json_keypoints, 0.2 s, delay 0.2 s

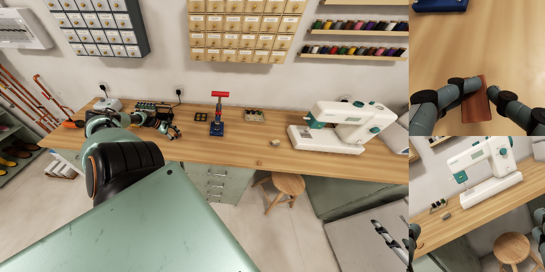R 626 -259 1096, 78 61 -15, 52 -77 -37, 126, tips 0 -75 146, 12 74 147, -12 74 147. L 353 677 969, 61 -30 -73, -60 -78 -18, 16, tips 0 19 145, 12 -3 144, -12 -24 146. Camera 101 65 1632, 42 54 -73, 79 -62 0
{"right": {"points": [531.9, -331.8, 1114.1, 587.5, -203.2, 1123.7, 663.9, -315.1, 1069.0], "thumb": [0.0, -74.9, 145.6], "index": [11.5, 73.6, 146.7], "middle": [-11.5, 73.6, 146.7]}, "left": {"points": [279.5, 712.5, 1056.9, 342.0, 662.6, 965.6, 363.6, 690.7, 972.2], "thumb": [0.0, 19.5, 144.5], "index": [11.5, -3.3, 144.1], "middle": [-11.5, -24.1, 146.2]}}

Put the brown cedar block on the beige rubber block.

{"right": {"points": [533.2, -332.8, 1112.9, 588.8, -204.1, 1122.7, 665.2, -316.0, 1067.9]}, "left": {"points": [356.0, 645.8, 1063.0, 423.0, 601.8, 973.0, 436.2, 619.2, 977.0], "thumb": [0.0, 17.7, 144.6], "index": [11.5, -5.4, 144.9], "middle": [-11.5, -18.1, 145.2]}}
